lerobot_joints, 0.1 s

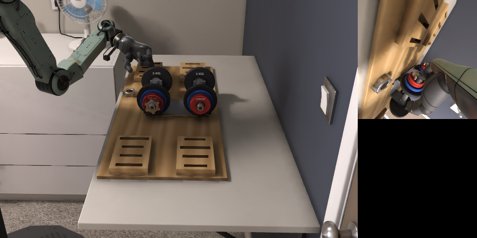R joints -29 18 95 -77 -108 -21, 540 -2 108, -35 -91 -23, 93 -30 -22, 40, tips 19 13 148, 19 91 150, 8 52 89, -14 48 80. Torso joints 667. Base. Camera -144 -1385 738, 46 75 -48, 85 -52 1
{"j1.pos": -28.8, "j2.pos": 18.1, "j3.pos": 95.2, "j4.pos": -76.8, "j5.pos": -107.8, "j6.pos": -21.4, "grip.pos": 34, "thumb_x.pos": 19.4, "thumb_y.pos": 13.1, "thumb_z.pos": 148.3, "index_x.pos": 19.4, "index_y.pos": 91.2, "index_z.pos": 149.6, "middle_x.pos": 7.8, "middle_y.pos": 52.5, "middle_z.pos": 89.3, "ring_x.pos": -13.7, "ring_y.pos": 48.3, "ring_z.pos": 79.8, "t1.pos": 667.4, "forward.pos": 0.0, "left.pos": 0.0, "turn_left.pos": 0.0}

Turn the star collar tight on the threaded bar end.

{"j1.pos": -28.6, "j2.pos": 18.0, "j3.pos": 94.5, "j4.pos": -76.2, "j5.pos": -107.9, "j6.pos": -21.0, "grip.pos": 37, "thumb_x.pos": 19.8, "thumb_y.pos": 12.6, "thumb_z.pos": 148.4, "index_x.pos": 20.4, "index_y.pos": 98.2, "index_z.pos": 149.6, "middle_x.pos": 7.7, "middle_y.pos": 52.6, "middle_z.pos": 89.5, "ring_x.pos": -13.8, "ring_y.pos": 48.2, "ring_z.pos": 79.2, "t1.pos": 667.4, "forward.pos": 0.0, "left.pos": 0.0, "turn_left.pos": 0.0}
